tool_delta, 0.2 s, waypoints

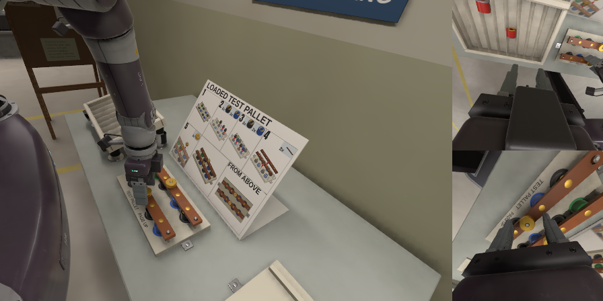R -161 449 425, 0 100 -1, -1 1 100, 60. L -330 249 681, 0 100 0, 60 0 -80, 40. Base. Camera 514, 7 57 82, 99 -11 0

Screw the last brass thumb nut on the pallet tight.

R500499491500500500500 L500500500 B500500500
